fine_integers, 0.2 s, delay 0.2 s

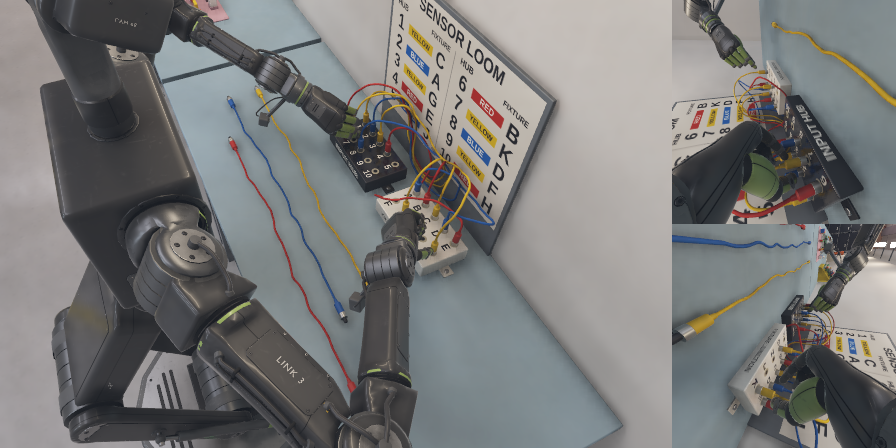R 467 -166 90, 77 -2 -64, -1 100 -4, 12, tips 15 28 124, 15 66 125, 6 43 74, -10 41 66, -22 39 60. L 494 200 76, 78 5 -62, -7 100 -1, 11, tips 15 -29 124, 15 -65 125, 6 -44 74, -10 -41 64, -21 -39 59. Base. Camera 76 -614 896, 26 55 -79, 91 -42 0
46702,-16581,8984,-310,22660,-436,1151,1511,2813,12434,1544,6599,12531,608,4328,7410,-998,4058,6612,-2168,3872,5959,49368,20023,7551,-840,22381,295,1060,1484,-2873,12435,1497,-6500,12538,626,-4366,7388,-1022,-4093,6389,-2147,-3940,5877,0,0,0

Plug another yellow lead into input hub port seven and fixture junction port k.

46683,-16604,8966,-291,22673,-432,1181,1509,2818,12428,1534,6612,12521,612,4341,7402,-1004,4062,6614,-2143,3865,5961,49451,20109,6821,-213,23135,101,878,1495,-3019,12439,1525,-6360,12535,615,-4393,7425,-1022,-3997,6590,-2125,-3943,5979,-3,2,-1
